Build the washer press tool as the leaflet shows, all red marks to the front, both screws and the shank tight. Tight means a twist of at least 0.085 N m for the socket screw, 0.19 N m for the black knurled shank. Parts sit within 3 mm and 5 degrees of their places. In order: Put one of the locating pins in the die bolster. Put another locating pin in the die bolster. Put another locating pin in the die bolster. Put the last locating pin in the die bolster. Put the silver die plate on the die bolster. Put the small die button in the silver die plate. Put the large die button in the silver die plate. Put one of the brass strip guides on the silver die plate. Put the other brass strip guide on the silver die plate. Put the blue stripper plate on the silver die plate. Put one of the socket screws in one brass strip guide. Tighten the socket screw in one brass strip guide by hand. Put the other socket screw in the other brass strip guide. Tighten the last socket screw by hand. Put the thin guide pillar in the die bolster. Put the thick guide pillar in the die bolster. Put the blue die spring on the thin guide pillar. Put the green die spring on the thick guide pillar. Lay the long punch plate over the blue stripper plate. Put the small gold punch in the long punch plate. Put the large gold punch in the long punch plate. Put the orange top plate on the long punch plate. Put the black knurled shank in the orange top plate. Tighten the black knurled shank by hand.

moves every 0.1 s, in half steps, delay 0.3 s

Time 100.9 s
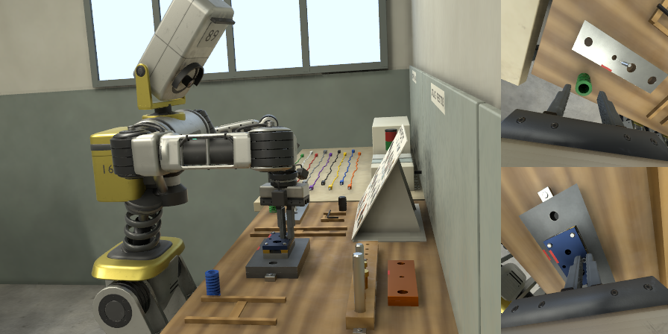C509 R515607619500600500586500450009e506542548 L511605754500600500504500400050e440560751

R503500502500622500500
R502500501501622498500
R502500501499620497500
R502500501500620500500
R502500501500622500500e502500501
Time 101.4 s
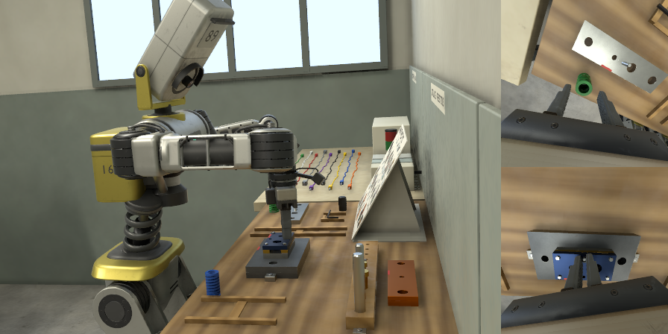C509 R514607619500600499493499400009e506543548 L511605754500600500504500400050e440560751

R502500501500622500500
R502500501500612500510
R502500501500572500508
hold
R498500499
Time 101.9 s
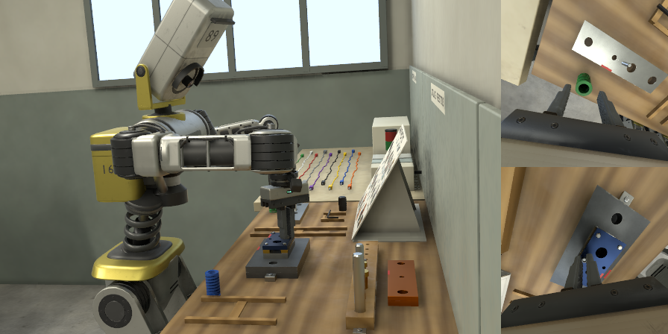C509 R515607619499600500408499461010e506544548 L511605754500600500504500400050e440560751

R498500499500492500500
R500500500500450500500
R500500500500406500500
R500500500500384500500
R500500500500380500500
